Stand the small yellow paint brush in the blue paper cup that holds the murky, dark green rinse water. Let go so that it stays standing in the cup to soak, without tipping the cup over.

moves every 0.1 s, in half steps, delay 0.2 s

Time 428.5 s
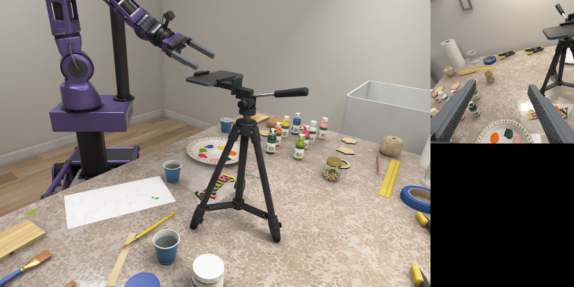C525 R495539490582533454444529422080e372465521

hold
R492498491503500503500
R480496475505502506500
R463494458510504507500
R450496446512506510460
R434496438515506510460
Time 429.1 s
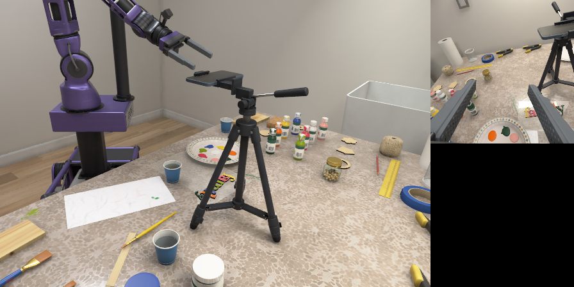C525 R492539487581536454443530424080e369466520

R426498432515504510464
R419502431515504508500
R419508431514506506500e440516523
R423510435511506503500e458512531
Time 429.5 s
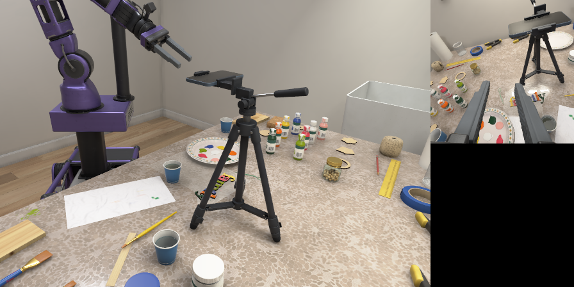C525 R477538473576547455438533429031e354468518

R429512438508506503500e461512517
R429512441508506503500e443524477
R425518436510508502500e421540445
R422526433510510502500e423546443
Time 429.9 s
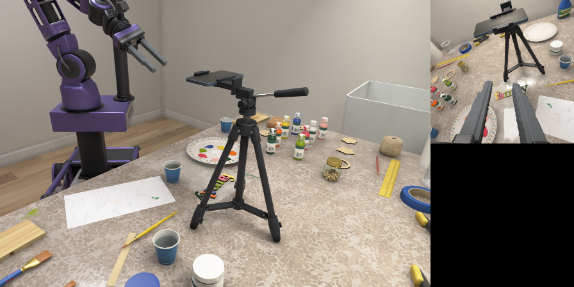C525 R463540461573552456434537434030e343471523

R425532431508512503500e439544458
R426534427508514503500e456534473
R429538424508518503500e481516488
R436542423507522502500e515488502
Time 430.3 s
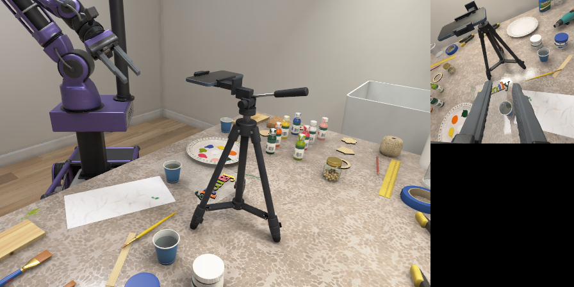C525 R444546445569556455429541443030e328480512

R448550423507526505500e576450520
R456552426507528505500e637422533
R474542442504526504500e671422537
R486532458503520503500e671444532
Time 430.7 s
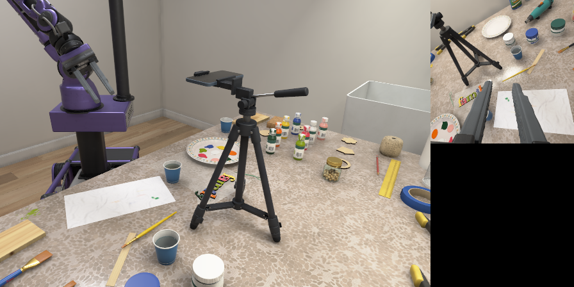C525 R432556428560560448420543458030e331479512

R494532470504518504500e659466521
R494528467501518504500
R499530463500520506500e693502517
R506542459501524507500
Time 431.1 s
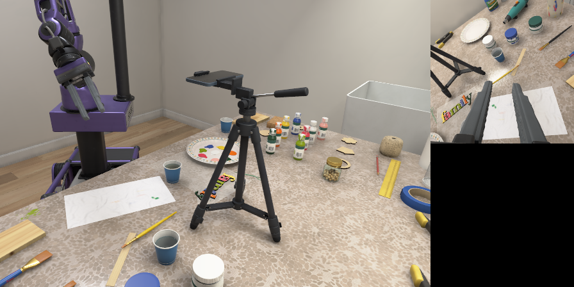C525 R429563419550563441414542472030e365466518

R512554457504530510500
R520558457502534511500
R527560459502536514500
R537562463502536514500
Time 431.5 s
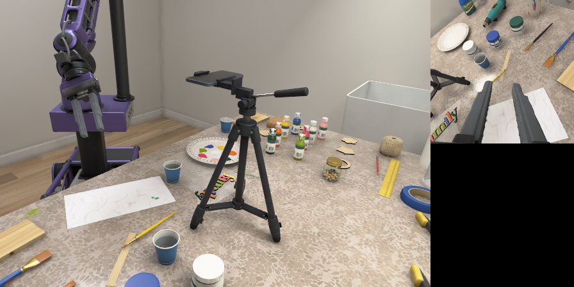C525 R430571412537566435409538486030e404470519

R541560468502534514500
R546560473502534514500
R550560475501534516500
R556558478502534517500
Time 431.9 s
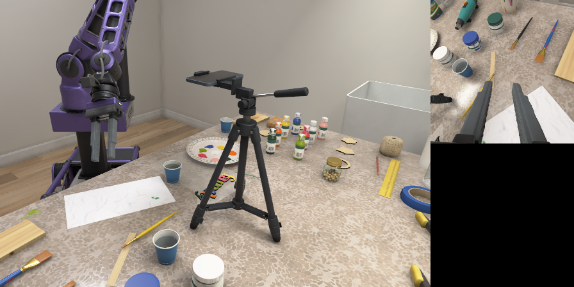C525 R439586403509570429405527515030e428483516

R559560481502534517500
R561560484502532517500
R566562488502530520500
R558556489502528517500
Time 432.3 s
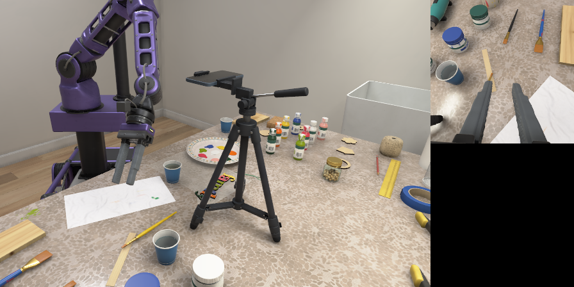C525 R451599398483571431409516539030e438494506

R551550493502524514500
R543540496501520513500
R534532496501514510500
R526522498501510507500
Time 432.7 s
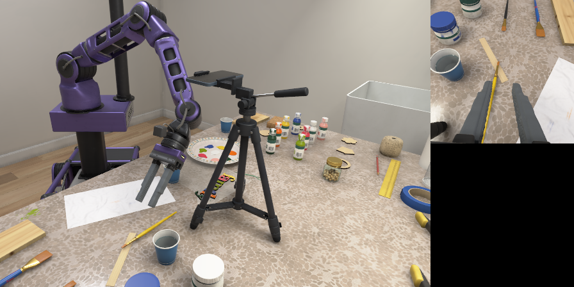C525 R463610397461569438418504556030e448512496

R514514498501506504500
R507508499
hold
hold
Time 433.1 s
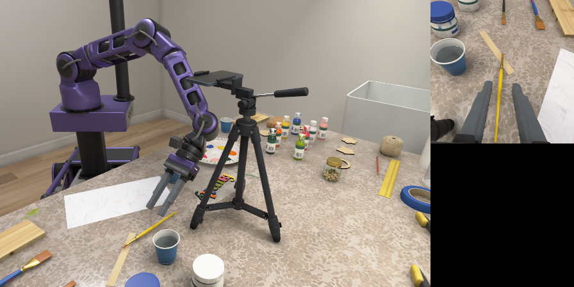C525 R468615396454567442422499562030e452524492

R495518491497500500500
R491536484
R491540484
R496530490
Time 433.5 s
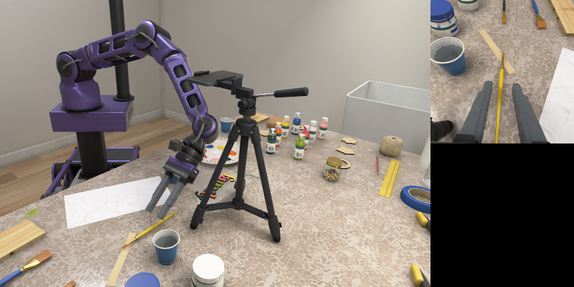C525 R467618395454566441422500562030e453525491

R497522494
R497514497
hold
R500502500
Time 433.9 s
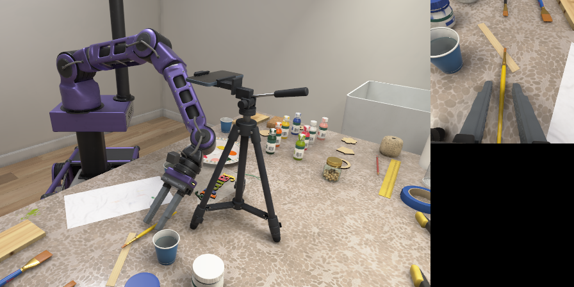C525 R466624393454566441422500562030e453531489

hold
R500500500500502500492
R500500500
R500500500500500500492
hold
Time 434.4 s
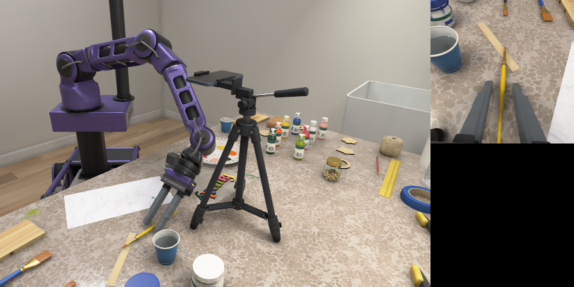C525 R466624393454566441422500562025e453531489

R500500500500500500493
hold
R500500500500500500496
hold
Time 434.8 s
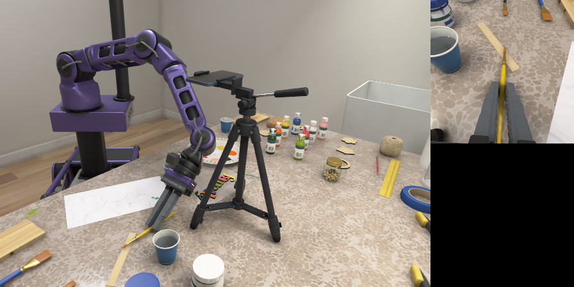C525 R466624393454566441422500562010e453531489

hold
hold
R500500500500500500497
hold
hold
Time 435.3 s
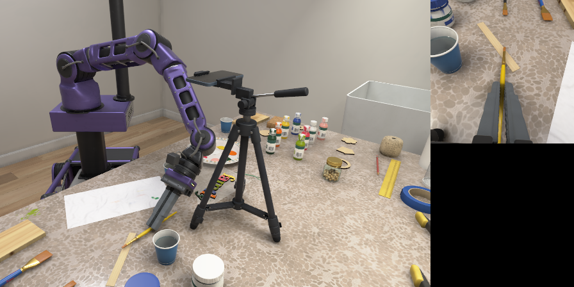C525 R466624393454566441422500562007e453531489

R499486499499500496500
R496474496497500491500
R493468490494500484500
R492470486492502477500
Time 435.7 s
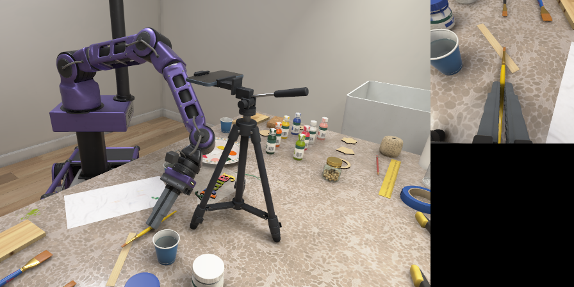C525 R466622393455567441422502562006e453530489

R494470484493504469500
R495470483493504463500
R499472484494504462500
R503474489496504463500e477454508
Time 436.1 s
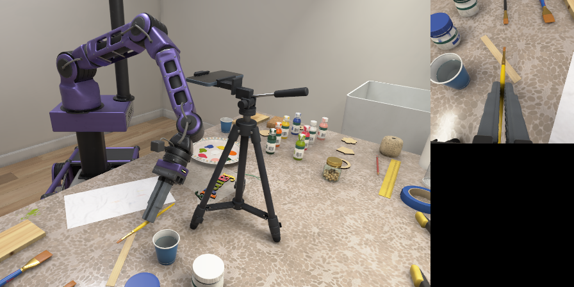C525 R464616390467571438425520563006e450520491

R507474493499506463500e474456505
R509472497500506462500
R509470497501506463500
R513470502503506462500
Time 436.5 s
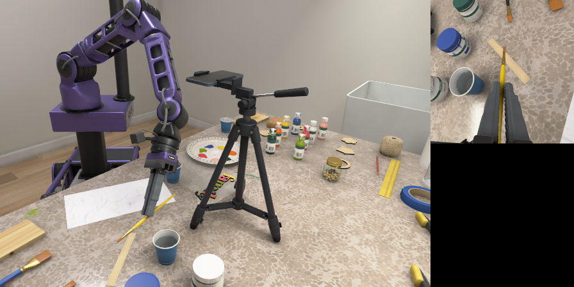C525 R465610388486576437436542565006e445510491

R515470505506506462500
R515470508507508463500
R518470511510508464500
R519470515511508465500
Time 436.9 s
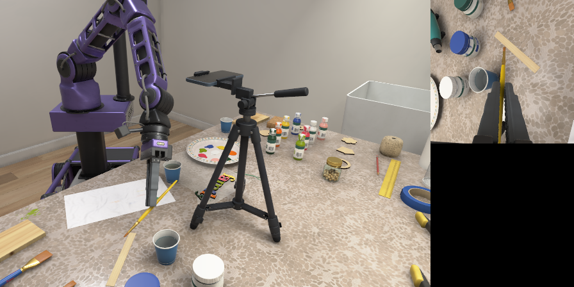C525 R468604388505579439453555569006e436500490

R519468518513508466500
R522468523515508467500
R520468525518510467500
R519470529520510468500
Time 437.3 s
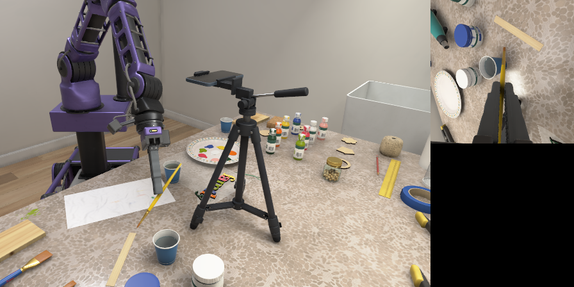C525 R472597392522581445473559576006e424492486

R520470533521508470500
R519470535524508470500
R517472539526508473500
R514474542528508474500
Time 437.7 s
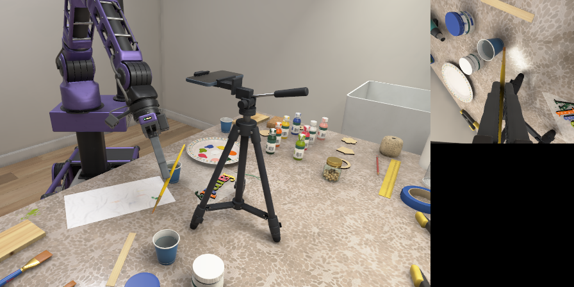C525 R476590398537581455492551586006e409486481

R512478546529508476500
R511480547531508477500
R510482548530508480500
R505484550532508481500
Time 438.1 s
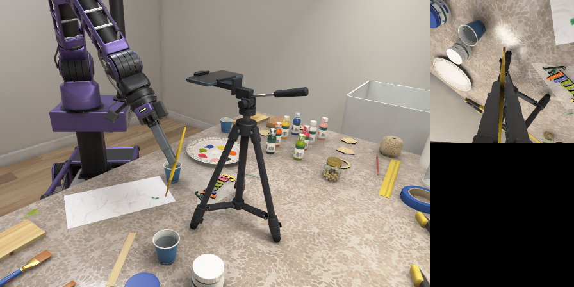C525 R479585407550581469506532594006e396483477

R501488554535506484500
R497492555536506486500
R494498555536506486500
R488500555537506487500
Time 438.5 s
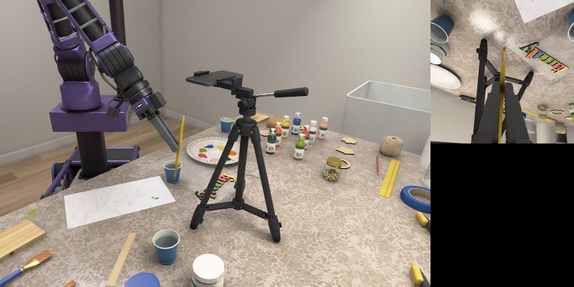C525 R479582418559580485514508599006e386483474

R484504556539504489500
R482508555537504490500e468510486
R478512547533502494500e475510488
R479514544528502495500
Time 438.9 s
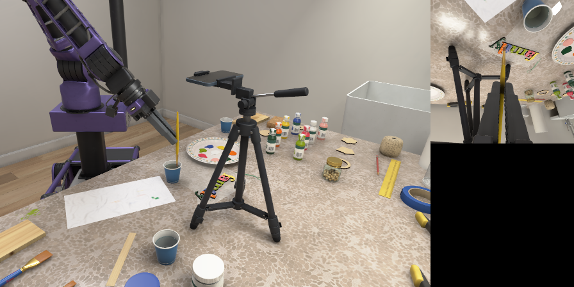C525 R477582430566575504518479596006e377485471

R480518535524502497500
R483516526520502498500
R487516518514500501500
R490514512508500500500
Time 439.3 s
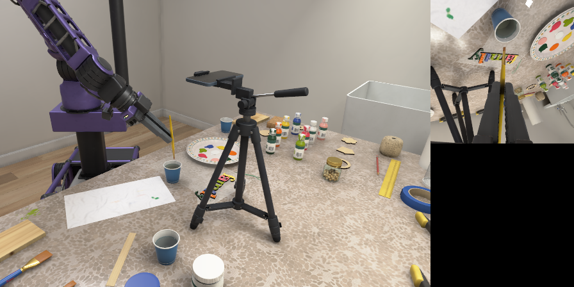C525 R472585439568571517519460590006e371487469

R495510507
hold
hold
hold
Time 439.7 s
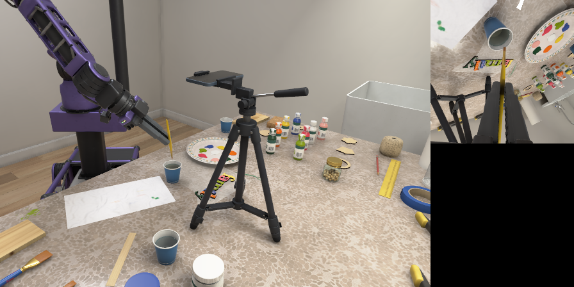C525 R471588441568570521519455587007e370489467

R499518499
R500538500
R500558503
R501564507
R500558508
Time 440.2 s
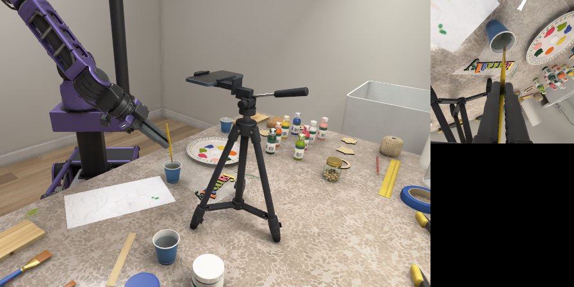C525 R471592441568570521519455587007e370491464

R500542508
R498526507
R498516504
hold
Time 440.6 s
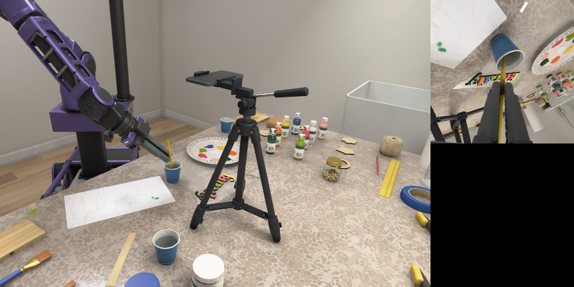C525 R471603443568570521519455587007e369499457

R500502500
hold
hold
R500500500500500500533
hold
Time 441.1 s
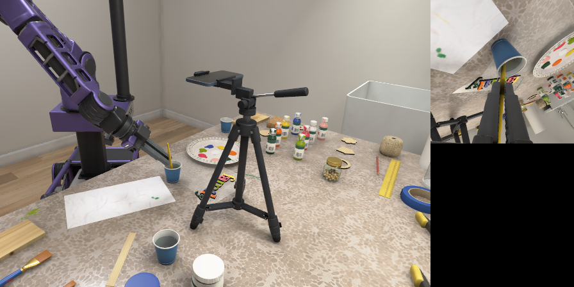C525 R471606443568570521519455587007e369500456

hold
hold
hold
hold
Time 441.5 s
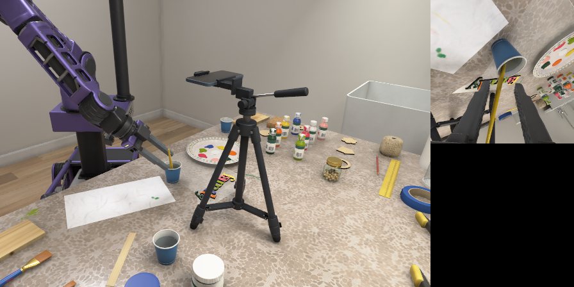C525 R471606443568570521519455587040e369500456

R493492498
R479478492
R462466489500500500520
R451458485
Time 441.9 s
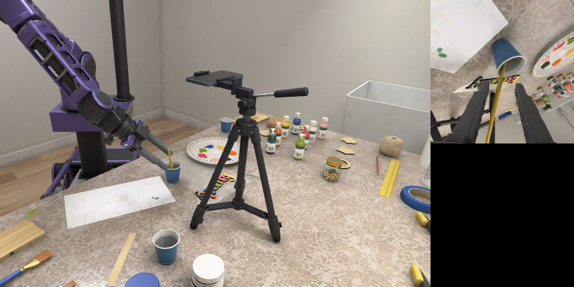C525 R469604443568570521519455587040e369500457

R438454481500500500540
R427452478
R426456476
R434464479
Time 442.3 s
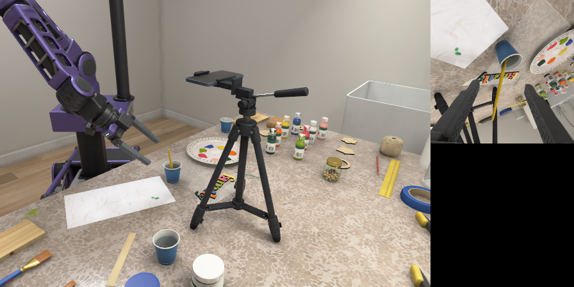C525 R458595439568570520519456588076e362493464

R445474482
R458484487
R473490492
hold
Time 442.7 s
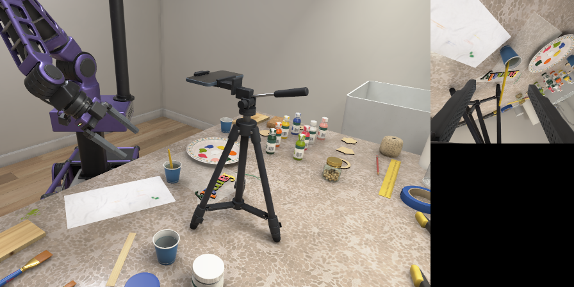C525 R444588435568570520519456588080e355488471

hold
hold
hold
hold
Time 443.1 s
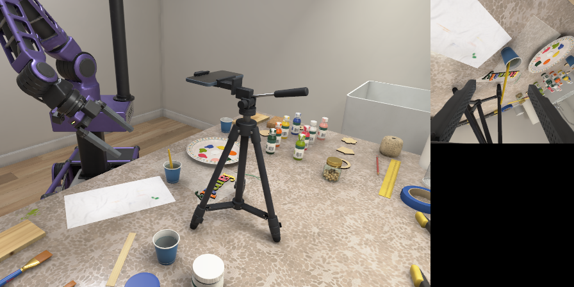C525 R442587434568570521519456587080e354487473

hold
hold
hold
hold
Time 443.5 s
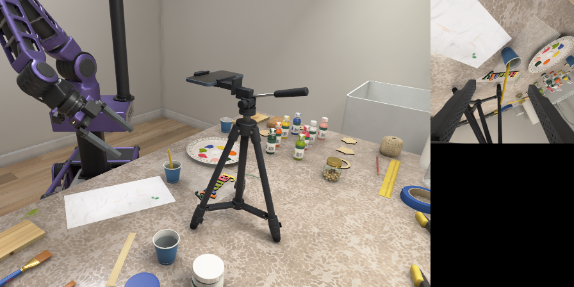C525 R442587434568570521519456587080e354487473

hold
hold
hold
hold
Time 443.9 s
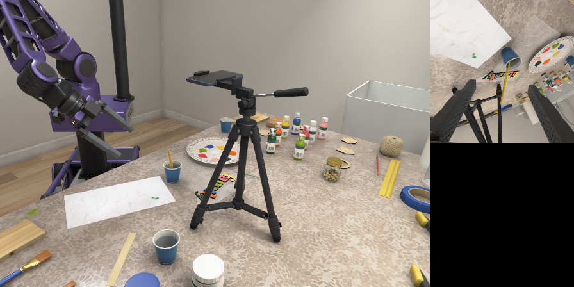C525 R442587434568570521519456587080e354487473

done
